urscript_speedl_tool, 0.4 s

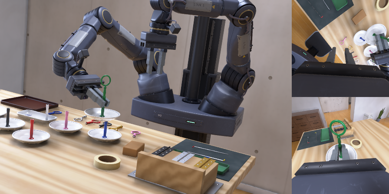R -95 287 1195, 70 38 -60, -65 0 -76, 9. L 52 186 1309, 0 100 0, -90 0 -43, 28. Camera 1223, 3 21 98, 99 -12 0

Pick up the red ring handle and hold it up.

speedl(in_tool([-0.077, 0.209, 0.067, -0.50, -0.01, 0.19]), a=5) # right
rq_move(255) # right
speedl(in_tool([0.002, -0.001, 0.013, 0.00, -0.01, -1.90]), a=5) # left
rq_move(190) # left
